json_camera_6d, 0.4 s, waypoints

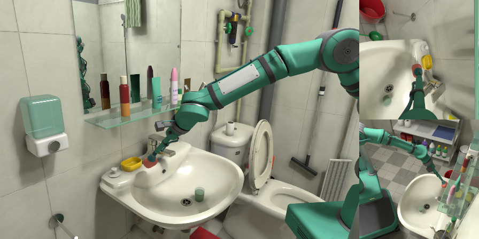R -111 148 861, -51 60 62, -58 -77 27, 0. Camera 1303, 2 -95 -31
{"arm": {"position": [-0.111, 0.148, 0.861], "rotation": [-0.633, 0.221, -0.742, -0.581, -0.769, 0.267], "gripper": 0.000}}

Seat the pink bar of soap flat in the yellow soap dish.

{"arm": {"position": [-0.131, 0.144, 0.875], "rotation": [-0.639, 0.224, -0.736, -0.580, -0.768, 0.270], "gripper": 0.000}}
